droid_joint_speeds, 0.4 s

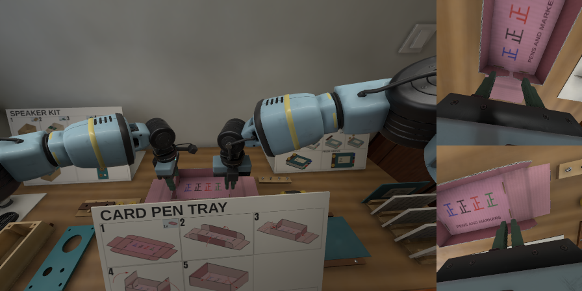R joints 141 13 -124 92 -68 62 -111, 517 -61 857, 1 0 -100, -3 -100 0, 9. L joints 122 28 -102 87 93 -79 -33, 561 140 842, 1 0 -100, -100 2 -1, 55. Torso joints 366. Base. Camera 212 -4 1279, 78 -4 -63, -5 -100 0

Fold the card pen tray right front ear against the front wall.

[0.16, 0.32, -0.10, 0.59, -0.18, -0.12, 0.24, 1.00, -0.02, 0.00, 0.00, -0.01, -0.01, 0.02, -0.01, 0.49, -0.001, 0.000, 0.000, 0.000]
